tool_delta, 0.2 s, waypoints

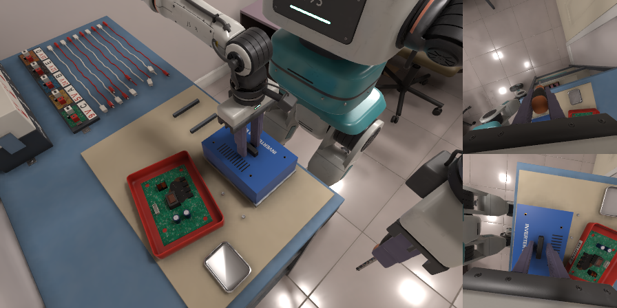R 16 519 384, 0 100 0, -74 0 -67, 34. L 195 361 95, 0 100 0, -85 0 -53, 29. Base. Camera 614, -4 82 57, 100 5 0

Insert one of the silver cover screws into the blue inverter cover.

R500500492500499500500 L500500499501501500471 B500500500
